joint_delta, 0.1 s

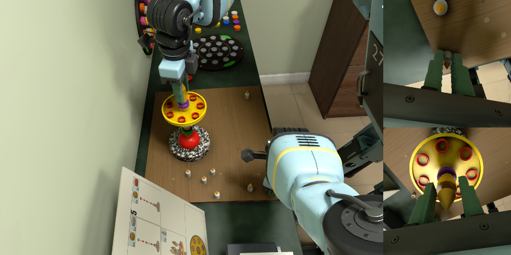R joints 113 6 -92 59 -84 93 67, 577 -29 1061, 0 0 -100, -25 -97 0, 33. L joints 112 31 -126 123 73 -60 -115, 341 142 852, 0 0 -100, -50 -87 0, 13. Torso joints 476. Base. Camera 498 485 1535, 8 -64 -77, -100 -3 -8

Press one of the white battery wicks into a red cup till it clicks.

R494500509496495505233500 L500500500500500500500487 B500500500
